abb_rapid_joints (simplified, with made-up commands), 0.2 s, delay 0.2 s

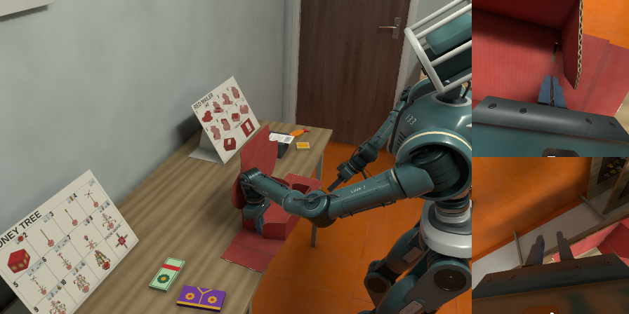R joints 33 70 -86 119 2 -40 101, 366 -262 770, 58 17 -80, 9 96 27, 25. L joints 57 12 -63 51 57 -91 26, 535 128 796, -15 2 -99, 12 99 0, 3. Torso joints 431. Base. Camera 129 1234 1763, 35 -79 -49, -92 -39 -3
T_ROB_R: MoveAbsJ [32.5,69.6,-85.8,119.5,1.5,-40.1,100.8], v10, fine, tool0;
T_ROB_R: g_MoveTo 25.4;
T_ROB_L: MoveAbsJ [56.9,11.6,-62.7,50.6,57.2,-91.3,26.5], v10, fine, tool0;
T_ROB_L: g_MoveTo 2.5;
Set_torso [431.4];
Set_base [0.0,0.0,0.0];

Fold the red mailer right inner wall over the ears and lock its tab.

T_ROB_R: MoveAbsJ [31.9,64.8,-84.6,111.6,-6.1,-38.7,105.5], v200, fine, tool0;
T_ROB_R: g_MoveTo 50.4;
T_ROB_L: MoveAbsJ [56.3,9.9,-63.6,45.8,57.1,-90.3,24.5], v100, fine, tool0;
T_ROB_L: g_MoveTo 0.0;
Set_torso [430.1];
